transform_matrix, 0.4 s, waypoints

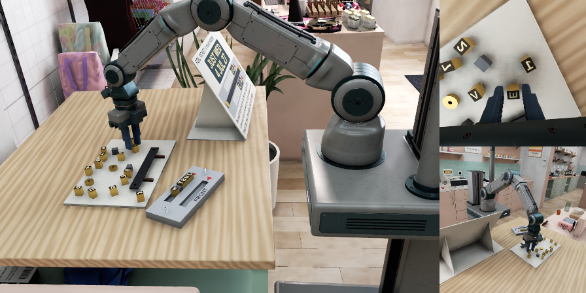R 674 -133 39, 1 0 -100, -46 -89 -1, 26. Base. Camera 253 916 629, 13 -86 -49, -99 -11 -6
matrix: 0.889 -0.458 0.007 0.674 -0.458 -0.889 0.003 -0.133 0.005 -0.006 -1.000 0.039; gripper: 0.026
base: 0.000 0.000 0.000

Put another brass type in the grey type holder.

matrix: 0.889 -0.459 0.007 0.674 -0.459 -0.889 0.004 -0.133 0.005 -0.007 -1.000 0.034
